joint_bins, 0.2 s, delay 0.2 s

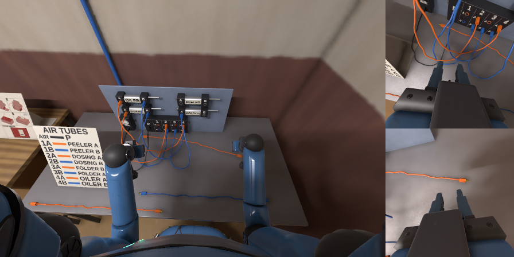R joints 0 4 117 0 -96 0, 527 -216 917, 43 0 -90, 0 -100 0, 32. L joints 9 -6 142 1 -100 0, 450 270 998, 57 8 -82, 14 -99 0, 31. Torso joints 682. Base. Camera 106 3 1601, 62 3 -78, 4 -100 0

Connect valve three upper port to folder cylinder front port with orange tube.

125 129 126 126 128 130 88 132 129 125 131 129 126 85 128 134 140 122
